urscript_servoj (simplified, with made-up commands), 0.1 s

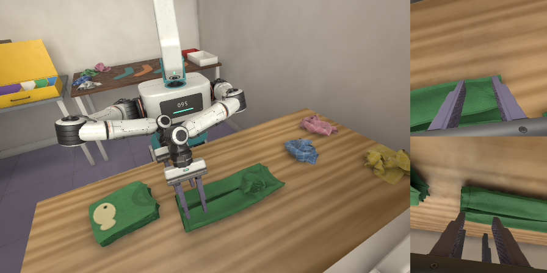R joints 111 38 -106 139 -130 85 -75, 467 -120 866, 75 1 -66, -2 100 0, 50. L joints 104 -11 -96 60 -100 80 69, 583 -119 868, 48 -1 -88, -6 -100 -2, 48. Torso joints 196. Base. Camera 964 -216 1450, -76 29 -59, 40 91 -6
right: servoj([1.9410, 0.6573, -1.8560, 2.4207, -2.2602, 1.4892, -1.3090])
right: rq_move(155)
left: servoj([1.8228, -0.2005, -1.6804, 1.0427, -1.7458, 1.3882, 1.2056])
left: rq_move(159)
set_torso([0.196])
set_base([0.000, 0.000, 0.0000])

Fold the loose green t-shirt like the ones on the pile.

right: servoj([1.9459, 0.7080, -1.8706, 2.4409, -2.2757, 1.4718, -1.3329])
left: servoj([1.8219, -0.2482, -1.6917, 1.0065, -1.7692, 1.3898, 1.2853])
left: rq_move(153)
set_base([0.000, 0.000, 0.0003])
